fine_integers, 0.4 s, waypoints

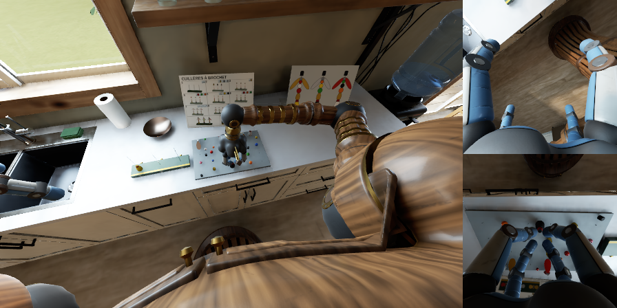R 480 -147 89, 0 0 -100, 77 64 0, 22, tips 0 -21 179, 21 0 179, 0 21 179, -21 0 178. L 265 360 484, 0 0 -100, 15 -99 0, 195, tips 0 110 179, 110 0 179, 0 -110 179, -110 0 179. Base. Camera 101 -20 750, 52 -17 -84, -30 -95 0
48025,-14707,8903,-13266,-28458,53,2215,0,-2072,17902,2115,-19,17867,15,2103,17853,-2108,-27,17838,26464,36014,48446,31324,2292,-10,19540,0,10977,17882,10984,0,17879,0,-10983,17879,-10979,0,17881,0,0,0

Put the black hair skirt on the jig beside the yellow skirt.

47975,-14692,5236,-13272,-28459,25,2241,0,-2072,17906,2127,-19,17865,16,2112,17850,-2050,-28,17838,26462,35993,48451,31319,2292,-16,19540,0,10979,17881,10986,0,17877,0,-10986,17877,-10985,0,17878,2,0,2
